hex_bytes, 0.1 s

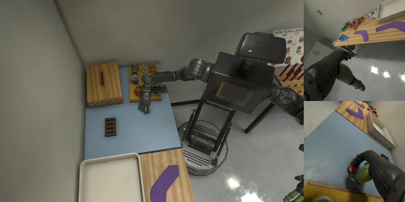R -29 1220 737, 0 100 0, -9 0 -100, 25, tips 15 26 124, 24 66 125, 6 65 125, -10 40 63, -21 39 57. L 591 892 135, 1 100 0, 65 -1 76, 96, tips 15 12 123, 21 -106 124, 4 -106 125, -13 -107 122, -28 -104 102. Base. Camera 1236, 0 84 54, 100 0 0

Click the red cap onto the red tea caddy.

7F78007EC800800800E55800800800800800800800800800800800800800800800800800800800800800000800800800800800800800800800800800800800800800800800800
